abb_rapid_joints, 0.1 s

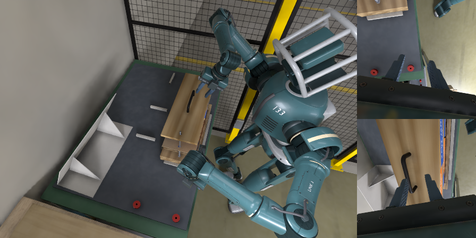R joints 133 37 -97 123 -74 95 14, 369 -135 330, 37 -16 -91, -85 33 -40, 36. L joints 106 46 -98 92 -71 94 -90, 477 221 221, -9 -9 -99, -70 72 0, 50. Torso joints 368. Base. Camera 591 491 985, -11 -60 -79, -99 16 1
T_ROB_R: MoveAbsJ [132.7,37.0,-96.8,123.4,-74.0,94.8,14.5], vmax, fine, tool0;
T_ROB_R: g_MoveTo 36.4;
T_ROB_L: MoveAbsJ [106.1,45.9,-97.7,91.5,-71.3,93.7,-90.2], vmax, fine, tool0;
T_ROB_L: g_MoveTo 49.8;
Set_torso [367.9];
Set_base [0.0,0.0,0.0];

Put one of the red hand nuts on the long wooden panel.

T_ROB_R: MoveAbsJ [132.7,36.9,-96.9,123.4,-74.1,94.8,14.4], vmax, fine, tool0;
T_ROB_L: MoveAbsJ [104.7,47.1,-99.2,88.9,-70.2,91.0,-85.6], vmax, fine, tool0;
Set_base [0.1,-0.1,0.0];
